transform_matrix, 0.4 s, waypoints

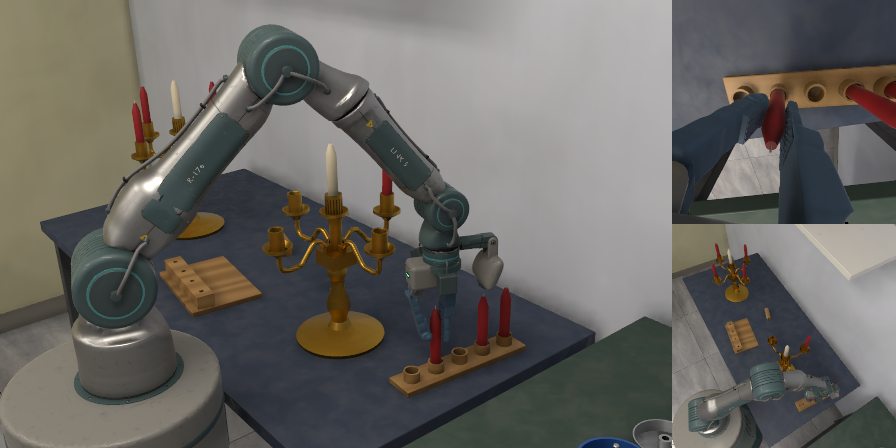R 540 -208 91, 0 0 -100, 87 -49 0, 19. Base. Camera -385 -1073 841, 58 72 -39, 77 -64 -5
matrix: 0.494 0.869 0.001 0.540 0.869 -0.494 -0.004 -0.208 -0.003 0.003 -1.000 0.091; gripper: 0.019
base: 0.000 0.000 0.000

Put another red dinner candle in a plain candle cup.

matrix: 0.495 0.869 0.006 0.527 0.869 -0.495 0.012 -0.190 0.013 -0.001 -1.000 0.250; gripper: 0.000
